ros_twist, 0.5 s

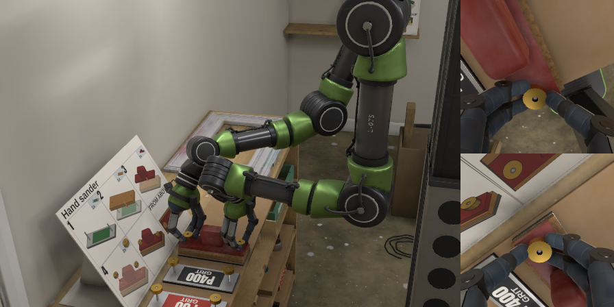R 523 130 922, -1 0 -100, -50 -86 0, 17, tips 0 -17 144, 12 17 146, -12 17 146. L 377 124 923, 1 -1 -100, -51 -86 0, 16, tips 0 16 144, 12 -16 146, -12 -16 146. Base. Camera 36 1272 1781, 27 -85 -45, -96 -28 -3

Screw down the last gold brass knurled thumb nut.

right_twist: {linear: {x: 0.000, y: 0.000, z: 0.000}, angular: {x: 0.01, y: 0.00, z: -0.01}}
right_gripper: {position: 0.003}
right_thumb: {thumb_x: 0.000, thumb_y: -0.016, thumb_z: 0.006}
right_index: {index_x: 0.000, index_y: 0.015, index_z: 0.006}
right_middle: {middle_x: 0.000, middle_y: 0.010, middle_z: 0.004}
left_twist: {linear: {x: 0.000, y: 0.000, z: -0.001}, angular: {x: 0.00, y: 0.00, z: 0.00}}
left_gripper: {position: 0.002}
left_thumb: {thumb_x: 0.000, thumb_y: 0.018, thumb_z: 0.006}
left_index: {index_x: 0.000, index_y: -0.009, index_z: 0.003}
left_middle: {middle_x: 0.000, middle_y: -0.012, middle_z: 0.004}
cmd_vel: {linear: {x: 0.000, y: 0.000}, angular: {z: 0.000}}
